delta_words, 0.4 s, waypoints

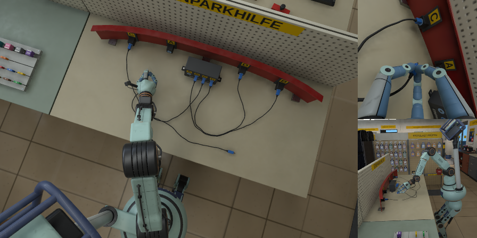R -152 1121 380, -3 50 86, 86 -42 28, 4, tips 0 -14 145, 2 1 144, -11 7 146. Base. Camera 1193, 0 99 13, 100 0 0

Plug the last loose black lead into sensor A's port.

R right 64 down 4 away 44 tipaway 4 cw 18 open 4t499521487i490493493m523479479
